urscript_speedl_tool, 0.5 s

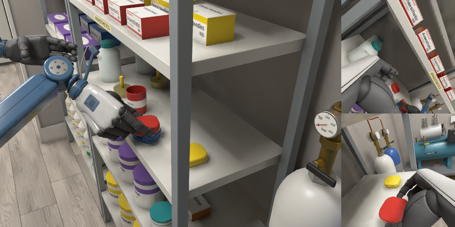R -86 507 792, 68 67 31, 41 0 -91, 48, tips 22 18 177, 22 110 178, 9 64 89, -14 61 79, -31 59 72. L -402 359 1014, 67 -4 -74, -74 -12 -67, 136, tips 21 15 175, 30 -148 177, 6 -149 178, -18 -150 173, -40 -147 146. Camera 555, -1 51 86, 100 1 0

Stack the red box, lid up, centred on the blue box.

speedl(in_tool([0.000, 0.000, 0.000, 0.00, 0.00, 0.00]), a=5) # right
rq_move(147) # right
set_thumb([-0.002, -0.033, 0.001]) # right
set_index([-0.001, 0.040, 0.002]) # right
set_middle([0.000, 0.000, 0.017]) # right
set_ring([0.000, -0.003, 0.011]) # right
set_little([-0.001, -0.002, 0.010]) # right
speedl(in_tool([0.000, 0.000, 0.000, 0.00, 0.00, 0.00]), a=5) # left
rq_move(0) # left
set_thumb([0.000, 0.000, 0.000]) # left
set_index([0.000, 0.000, 0.000]) # left
set_middle([0.000, 0.000, 0.000]) # left
set_ring([0.000, 0.000, 0.000]) # left
set_little([0.000, 0.000, 0.000]) # left
